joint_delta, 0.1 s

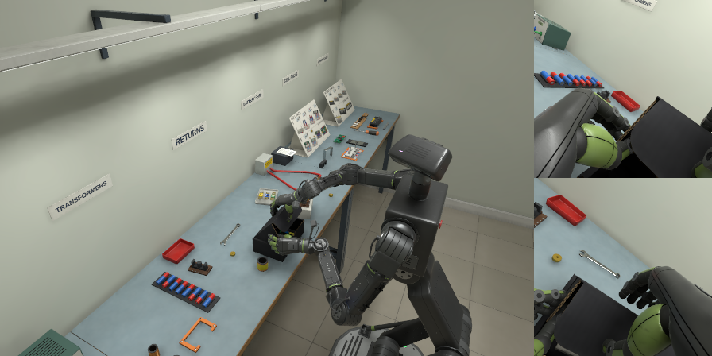R joints 76 14 -76 95 33 -90 74, 555 19 184, 15 0 -99, 99 0 15, 58, tips 15 10 124, 21 84 125, 4 84 125, -13 84 122, -27 86 109. L joints 17 17 -46 106 -52 -66 140, 554 95 123, 88 -37 -30, -44 -87 -22, 2, tips 19 -40 124, 21 -59 128, 4 -54 126, -13 -47 121, -28 -50 110. Torso joints 442. Base. Camera -52 1200 1185, 43 -74 -52, -87 -49 -1

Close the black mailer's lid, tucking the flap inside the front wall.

R498508501507502504495501t500500501i500500500m500500500r500500500l500500500 L494500500508503495494505t500503500i499497500m500496500r500496500l500496500 B500500500
